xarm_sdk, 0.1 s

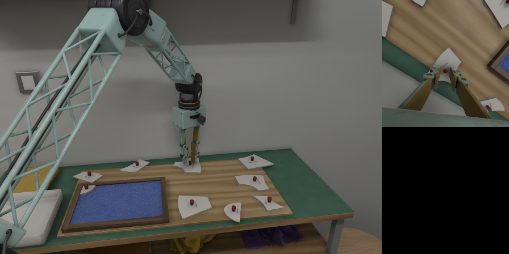R 742 -509 48, -1 0 -100, -45 90 0, 30. Base. Camera -423 -347 691, 91 -13 -39, -15 -99 -1
arm.set_servo_cartesian([742.4, -508.8, 48.0, 179.8, -0.2, -153.5])
arm.set_gripper_position(146)
base.move(0.0, 0.0, 0.0)

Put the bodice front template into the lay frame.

arm.set_servo_cartesian([742.4, -508.8, 39.0, 180.0, -0.1, -153.5])
